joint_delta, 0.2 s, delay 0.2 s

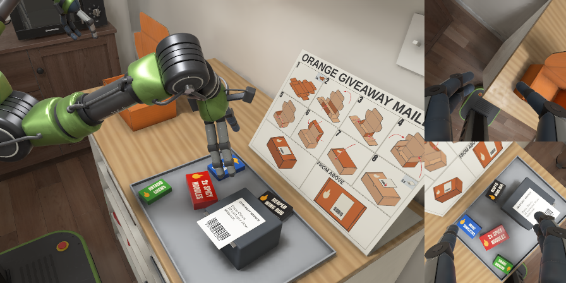R joints 33 14 104 37 -92 101, 559 -461 175, 25 -22 -94, -66 -75 0, 126, tips 0 -75 146, 12 74 146, -12 74 146. L joints 28 -5 127 49 -97 106, 463 306 181, 30 -1 -95, 51 -85 17, 72, tips 0 45 146, 12 -44 147, -12 -44 146. Torso joints 731. Base. Camera 235 -916 624, 41 67 -62, 85 -52 1

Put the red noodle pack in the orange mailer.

R502499502501498500500t500500500i500499500m500501499 L500500500500500500514t500510502i500490502m500490502 B500500500
